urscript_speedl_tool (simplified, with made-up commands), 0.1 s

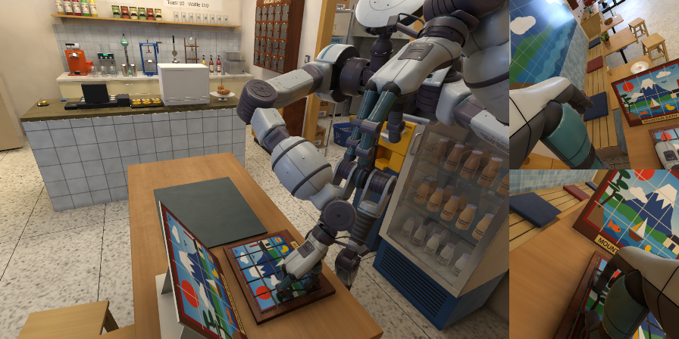R 152 647 500, 0 100 1, -91 0 -41, 25, tips 25 27 134, 25 88 135, 9 55 80. L 220 161 421, 0 100 0, 75 0 66, 119, tips 22 14 152, 30 -130 154, 6 -130 154. Base. Camera 666, 2 47 88, 100 -5 0

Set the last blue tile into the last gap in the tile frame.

right: speedl(in_tool([0.000, 0.000, 0.000, 0.00, 0.00, 0.00]), a=5)
right: rq_move(194)
right: set_thumb([0.000, -0.011, 0.000])
right: set_index([0.000, 0.000, 0.000])
right: set_middle([0.000, -0.001, 0.033])
left: speedl(in_tool([0.000, 0.000, 0.000, 0.00, 0.00, 0.00]), a=5)
left: rq_move(0)
left: set_thumb([0.000, 0.000, 0.000])
left: set_index([0.000, 0.000, 0.000])
left: set_middle([0.000, 0.000, 0.000])
set_base([0.000, 0.000, 0.00])
